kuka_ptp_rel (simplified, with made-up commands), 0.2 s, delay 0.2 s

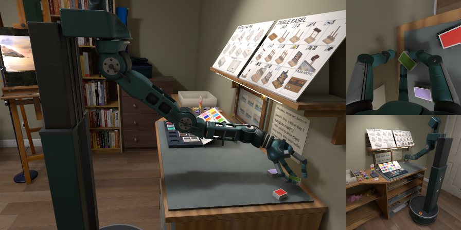R joints 8 46 40 -80 -32 -97, 763 -202 877, 51 -42 -75, -58 48 -66, 34, tips 0 -30 152, 20 12 154, -20 11 154. Torso joints 635. Base. Camera 186 -849 1361, 13 94 -32, 99 -13 3

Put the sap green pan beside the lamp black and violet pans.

PTP_REL {A1 -2.97, A2 -7.92, A3 13.19, A4 -6.02, A5 0.05, A6 1.52}
GRIP(19.1)
